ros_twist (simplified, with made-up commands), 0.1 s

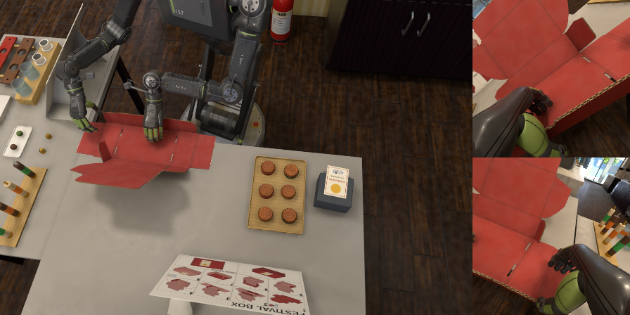R 484 -283 834, -8 34 -94, 97 24 1, 57, tips 15 11 124, 21 83 126, 4 83 125, -12 84 122, -28 86 109. L 415 -68 795, 3 -1 -100, -96 -28 -3, 73, tips 15 -2 124, 20 -91 125, 3 -89 124, -13 -86 122, -27 -85 111. Base. Camera 917 570 2011, -38 -21 -90, -40 91 -4

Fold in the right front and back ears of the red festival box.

right_twist: {linear: {x: -0.092, y: 0.059, z: -0.010}, angular: {x: 0.00, y: 0.00, z: 0.00}}
right_gripper: {position: 0.057}
right_thumb: {thumb_x: 0.000, thumb_y: 0.000, thumb_z: 0.000}
right_index: {index_x: 0.000, index_y: 0.000, index_z: 0.000}
right_middle: {middle_x: 0.000, middle_y: 0.000, middle_z: 0.000}
right_ring: {ring_x: 0.000, ring_y: 0.000, ring_z: 0.000}
right_little: {little_x: 0.000, little_y: 0.000, little_z: 0.000}
left_twist: {linear: {x: -0.003, y: -0.003, z: 0.001}, angular: {x: 0.00, y: 0.00, z: 0.00}}
left_gripper: {position: 0.073}
left_thumb: {thumb_x: 0.000, thumb_y: 0.000, thumb_z: 0.000}
left_index: {index_x: 0.000, index_y: 0.000, index_z: 0.000}
left_middle: {middle_x: 0.000, middle_y: 0.000, middle_z: 0.000}
left_ring: {ring_x: 0.000, ring_y: 0.000, ring_z: 0.000}
left_little: {little_x: 0.000, little_y: 0.000, little_z: 0.000}
cmd_vel: {linear: {x: 0.000, y: 0.000}, angular: {z: 0.00}}
